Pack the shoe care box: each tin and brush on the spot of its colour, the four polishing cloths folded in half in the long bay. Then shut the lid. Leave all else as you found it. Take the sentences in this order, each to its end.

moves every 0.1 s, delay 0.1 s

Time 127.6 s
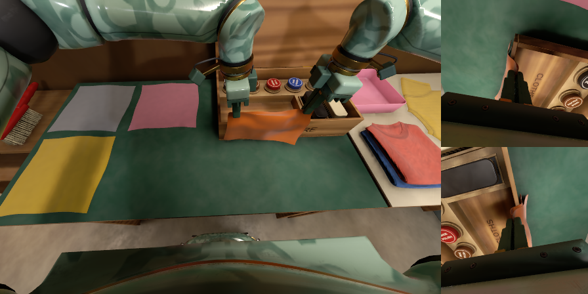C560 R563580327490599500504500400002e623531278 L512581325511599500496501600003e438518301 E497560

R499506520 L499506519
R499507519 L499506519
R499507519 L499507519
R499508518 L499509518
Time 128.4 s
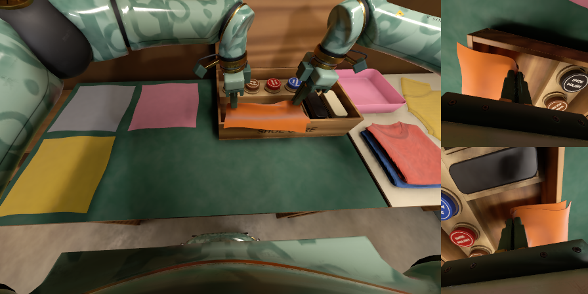C560 R562587342490599499504500400002e615533287 L511588341511599500496501600003e444524302 E497560

R499514514 L499513515
R499515514 L500515513500501500500
R499515513 L500516512
R500516512 L499516512
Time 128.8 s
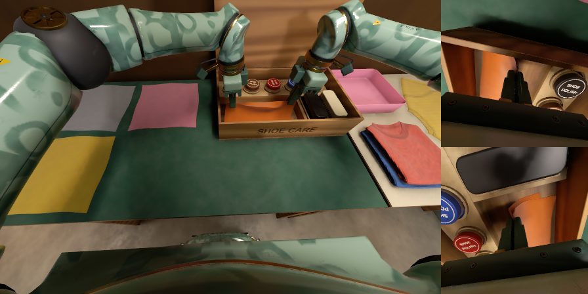C560 R562594349490599499504500400002e611536290 L511594347511599499497501600003e448528303 E497560

R499516511 L499516511
R499515510 L500516510
R499514508 L500514508
R500510505 L500510506
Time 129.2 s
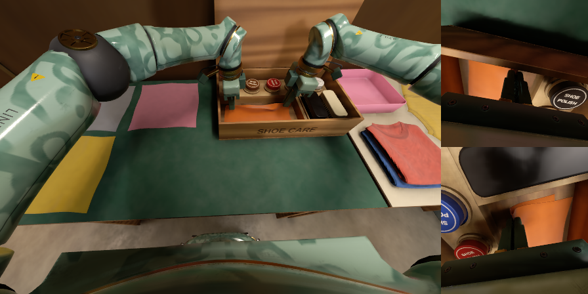C560 R562600353490599500504500400002e607539293 L510601352511599499497501600003e453534302 E497560

R500506503 L500506503
hold
R500500500500501500500
L500499500
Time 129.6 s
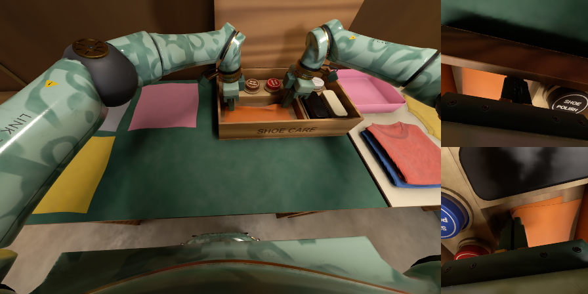C560 R562603355490599500504500400002e606541294 L510603353511599500497501600003e455536302 E497560

hold
hold
R500499499500500500518 L500499499500500500516
hold
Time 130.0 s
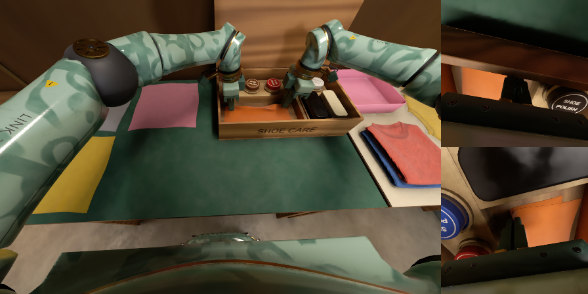C560 R562603355490599500503500400002e606541294 L510603353511599500497501600004e455536302 E497560

hold
hold
R499499500500500500504 L500500500500500500504
hold
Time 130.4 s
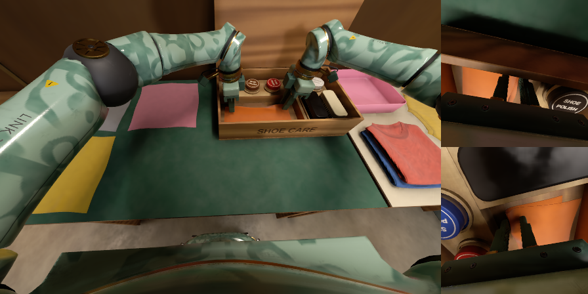C560 R562603355490599500503500400025e606541294 L510603353511599500497501600023e455536302 E497560

L500499499
R500497500 L500497500
R500494502 L499494502
R500490504 L500490503
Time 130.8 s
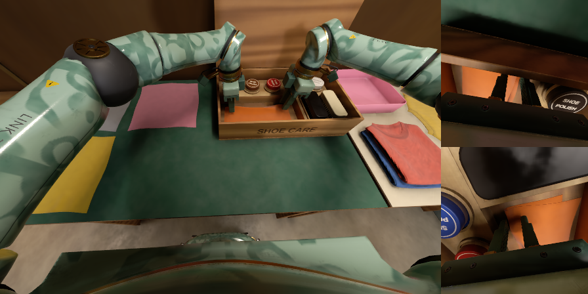C560 R562602355490599500503500400024e606541294 L510603353511599500497501600023e456536302 E497560

R500485504500500500503 L500485504500500500504
R500479502 L500479502
R500474499500500500505 L499474500500500500503
R500473496 L499473497
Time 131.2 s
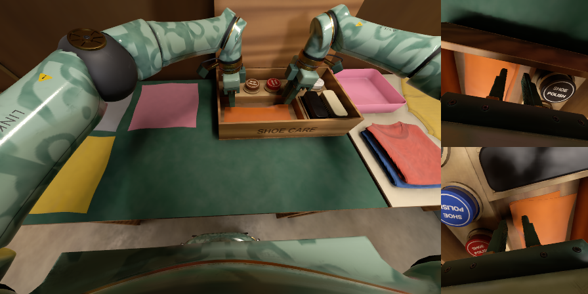C560 R562596357490599500503500400031e605538295 L510596355511599500497501600030e457533302 E497560

R500473494500500500505 L500473494500500500505
R501475489 L500475489
R501478486500500500503 L499477486500500500503
R502482485 L499481486
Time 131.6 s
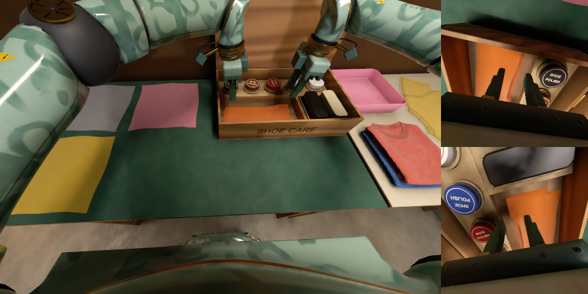C560 R562585353490599500503500400039e607532293 L510585352511599500497501600038e453526302 E497560

R502485487 L499486487
R501490490 L500491490
R500494494 L500493494
R500497497 L500497497500500500500
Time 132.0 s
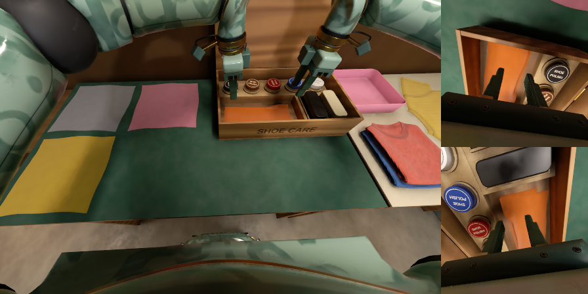C560 R563580349490599500503500400039e611530291 L510580347511599500497500600038e449521302 E497560

hold
hold
L500499499
hold
hold
hold
L500499499
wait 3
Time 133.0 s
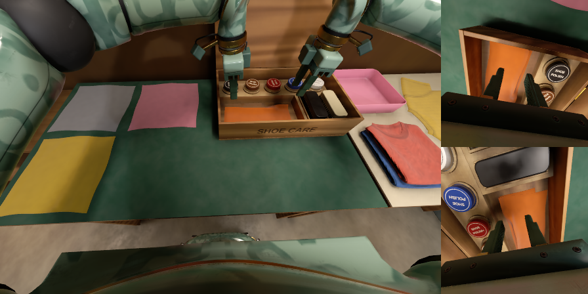C560 R563580348490599500503500400039e611529290 L510580346511599500497500600038e448520302 E497560

R499502499500500500497
R499505498
R499511497500500500488
R498517496500500500474
R497524495
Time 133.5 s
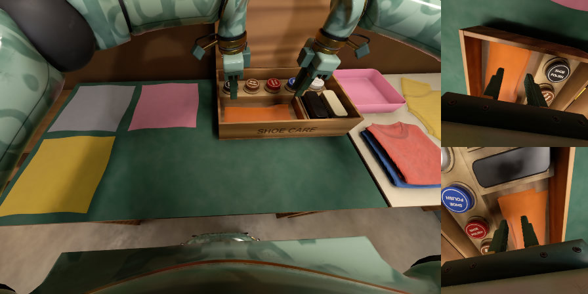C560 R562582348490599500503500400024e611531290 L510580347511599500497500600038e448520302 E497560

R497528495500500500491
R499530496
R499529498
R499526499
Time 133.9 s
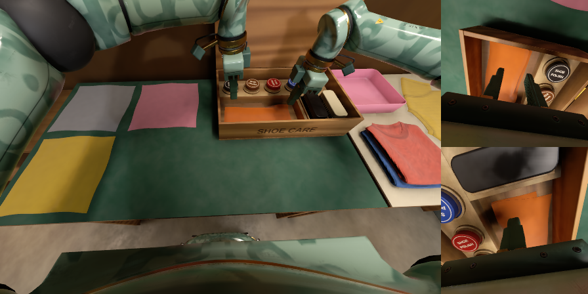C560 R561593346490599499503500400000e612536290 L510580347511599500497500600038e448520302 E497560

R499521499
R500514499501500500500
R500509499
hold
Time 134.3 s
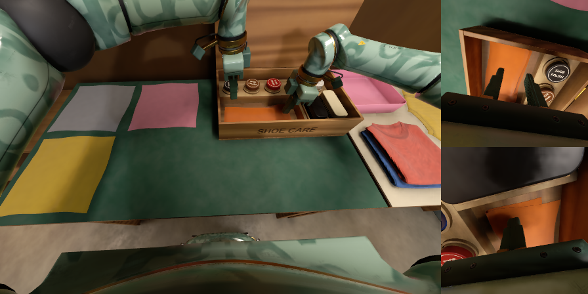C560 R561603346490599500503500400000e611541290 L510580346511599500497500600038e448520302 E497560

hold
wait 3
R500500500
hold
R500501499
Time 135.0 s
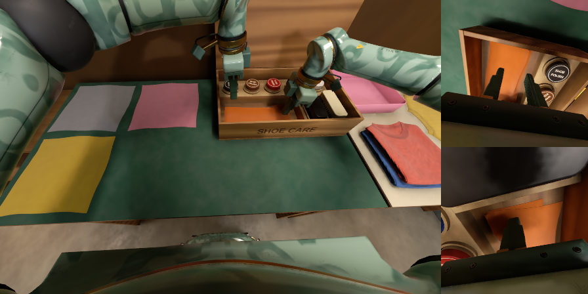C560 R561604346490599500503500400000e612541290 L510580347511599500497500600038e448520302 E497560

R500501499
hold
R500500499
R499501499
R500501500
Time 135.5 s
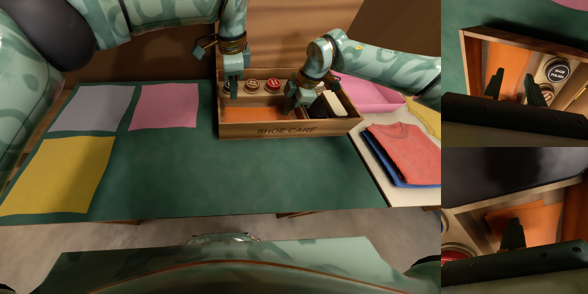C560 R561604346490599500503500400000e612542290 L510580347511599500497500600038e448520302 E497560

R500501501
R500500502
R500500503
R501500503
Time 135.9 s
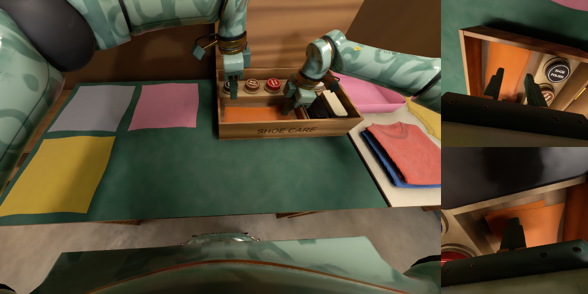C560 R561605347490599500503500400000e611542290 L510580347511599500497500600038e448520302 E497560

R500501503
R500501503
R500501503
R501501503
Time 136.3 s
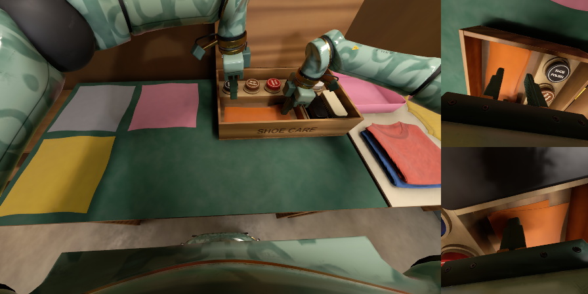C560 R561606348490599500503500400000e610542291 L510580347511599500497500600038e448520302 E497560

R500501503
R500500503
hold
hold
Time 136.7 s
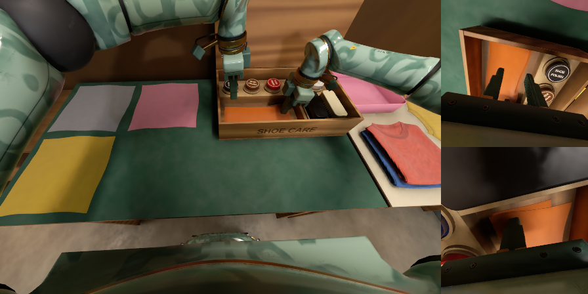C560 R562606350490599500503500400000e609543292 L510580347511599500497500600038e448520302 E497560

hold
R500496499500500500510
R500492499500500500511
R499487497500502500500
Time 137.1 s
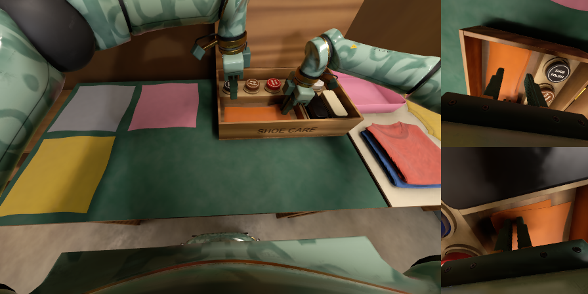C560 R562605350490599500503500400011e609542292 L510580346511599500497500600038e448520302 E497560

R499486496500506500500
R499489495499510499500
R499495495499513499504
R498498495499516499500
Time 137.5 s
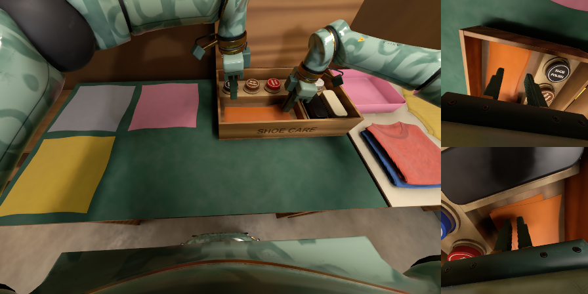C560 R561601348490600500493499400015e610540291 L510580347511599500497500600038e448520302 E497560

R499499494499517499500
R499498494499516499500
R499498494499516499504
R499498494499516498500
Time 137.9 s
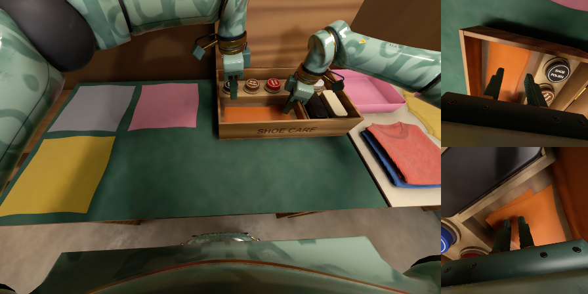C560 R561600346492600501469498405019e611541290 L510580347511599500497500600038e448520302 E497560

R500499494499516498500
R499499494499516499500
R499499494500516499504
R499498494500516499500
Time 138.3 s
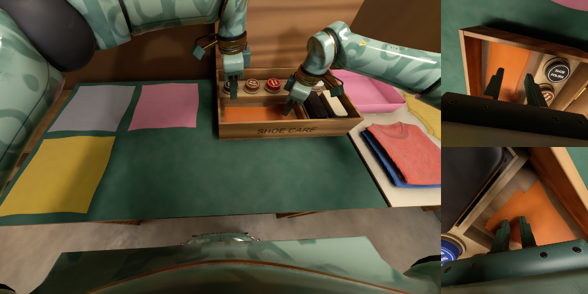C560 R560600344494600502448498415023e612541289 L510580347511599500497500600038e448520302 E497560

R499498494499516499500
R499498494499516499500
R499499494499516499504
R499498494499516499500
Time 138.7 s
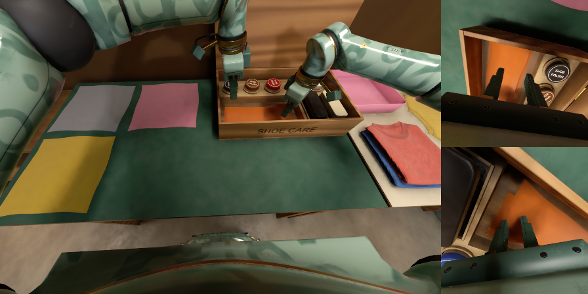C560 R560600341496600502427498431027e613542289 L510580347511599500497500600038e448520302 E497560

R499498494499516499500
R499498494499516498500
R499499494499516498504
R499498494499515499500
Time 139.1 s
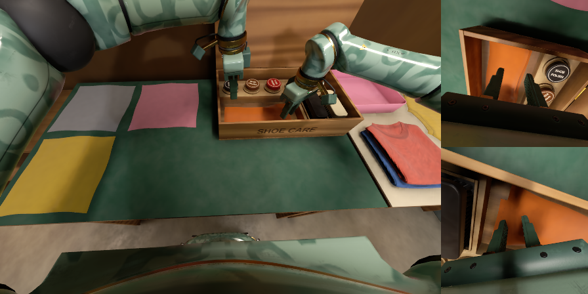C560 R560599339498600501413499450031e613542289 L510580347511599500497500600038e448520302 E497560

R499498494499515499500
R499498494499516499500
R499500493499516499503
R499503490500516499500
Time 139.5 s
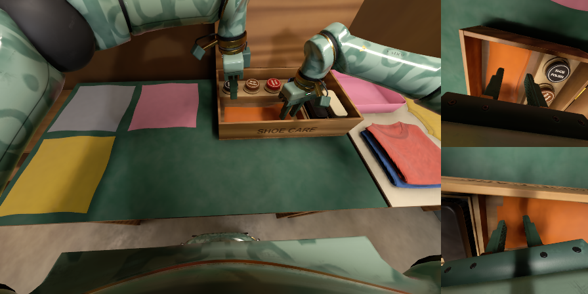C560 R559599337499600500405499468034e613543288 L510580347511599500497500600038e448520302 E497560

R500507486500515499500
R500509485500514500500
R500510486500511500500
R500507490500507500500
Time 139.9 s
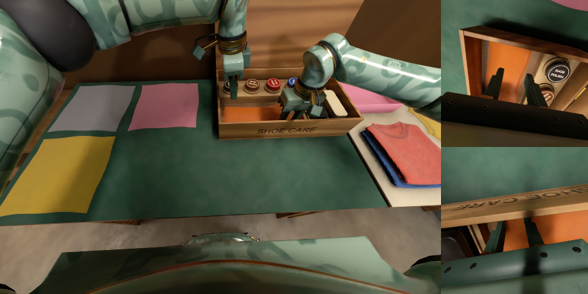C560 R559602332500600500401500489034e615545286 L510580347511599500497500600038e448520302 E497560

R500504493500504500500
R500502497500502500500
hold
hold
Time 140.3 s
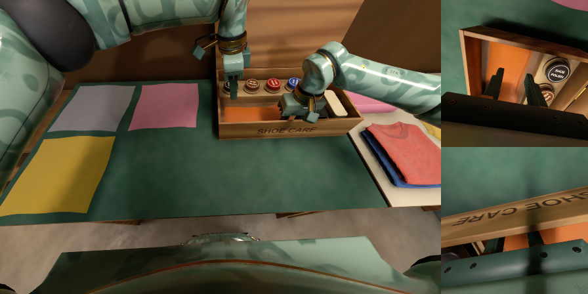C560 R559604330500600500400500495034e616547285 L510580347511599500497500600038e448521302 E497560

hold
R499501498
R499504497
R499506497
R500505498
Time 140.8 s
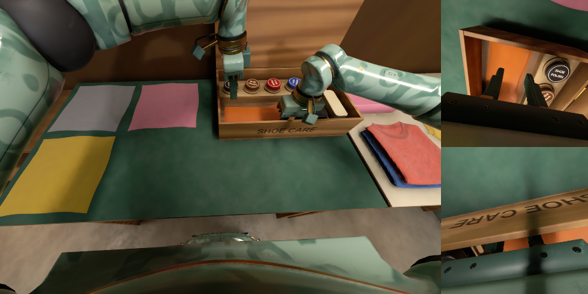C560 R559605329500600500400500494034e616547285 L510580347511599500497500600038e448520302 E497560

hold
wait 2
R500500499
R500502499
R500503499
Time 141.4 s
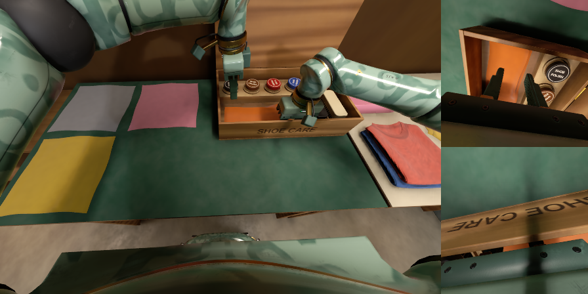C560 R559606329500600500400500494034e616548284 L510580347511599500497500600038e448520302 E497560

R500503500
R500503499
hold
hold
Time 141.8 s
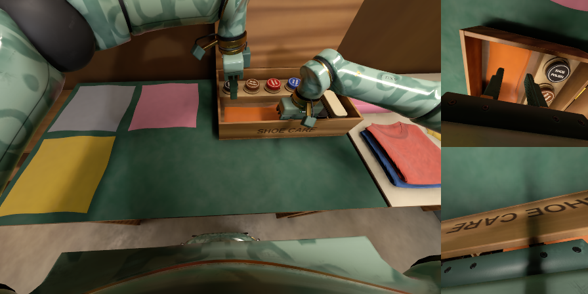C560 R559607329500600501400500494034e616548284 L510580347511599500497500600038e448521302 E497560

hold
R500503499499500500494
hold
hold
hold
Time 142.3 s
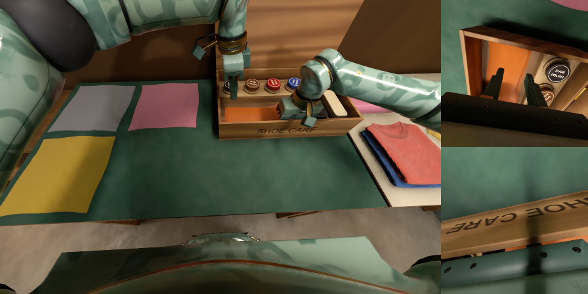C560 R559607329499600500400499495028e616548284 L510580347511599500497500600038e448521302 E497560

R500503499500500499495
hold
hold
hold
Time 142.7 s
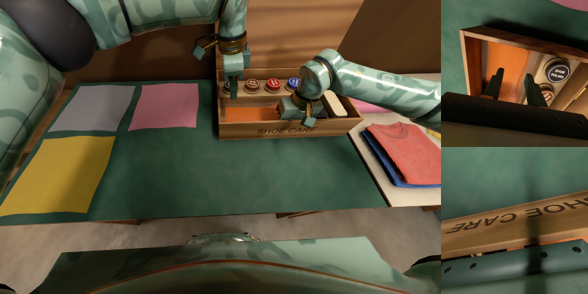C560 R559607329500600501400500495023e616548285 L510580347511599500497500600038e448521302 E497560

R500502499499500500495
hold
R501503500
hold
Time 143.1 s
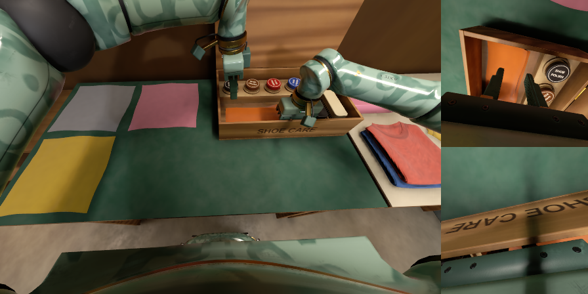C560 R559607329500600500400500495019e616548285 L510580347511599500497500600038e448521302 E497560

R501503499500500500495
hold
hold
hold
R500503499499500499496
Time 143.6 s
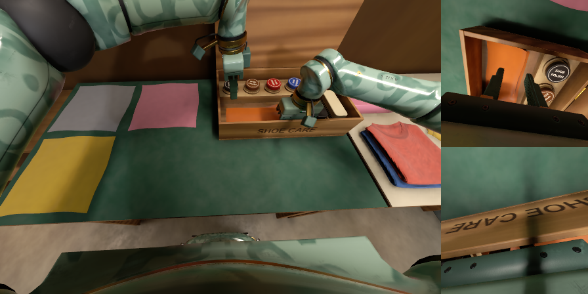C560 R559607329499600501400499494014e616549284 L510580347511599500497500600038e448521302 E497560

hold
hold
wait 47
R501504499500500500497
R501503499
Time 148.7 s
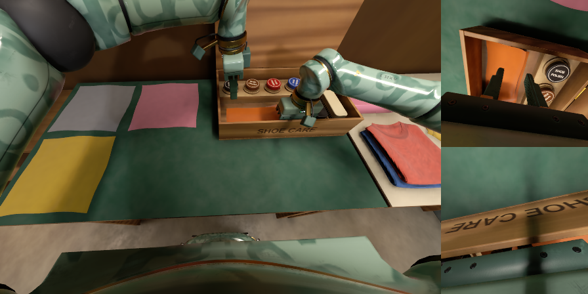C560 R559607329500600500400500494010e616548285 L510580347511599500497500600038e448521302 E497560

hold
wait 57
R500501500
R500497501499501499500
R500490503499501499495
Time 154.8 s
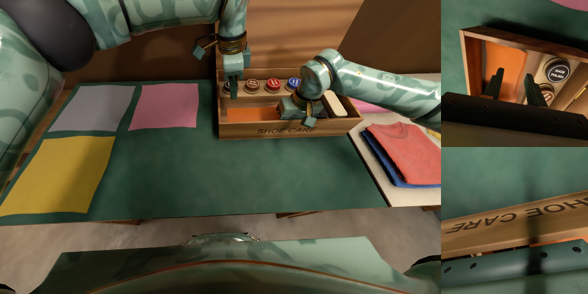C560 R559607329500600500400500494005e616548284 L510580347511599500497500600038e448521302 E497560

R499484506
R499481510
R499483514
R499485516
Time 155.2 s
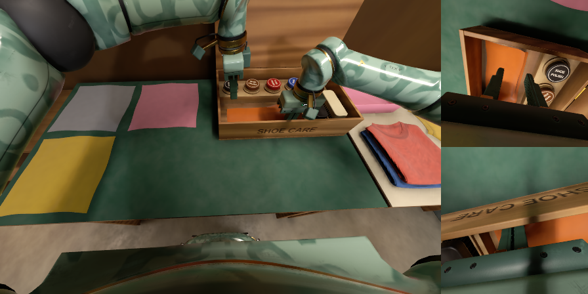C560 R559601332500600500400500495003e615546286 L510580347511599500497500600038e448520302 E497560

R499487516
R500490512
R500493507
hold
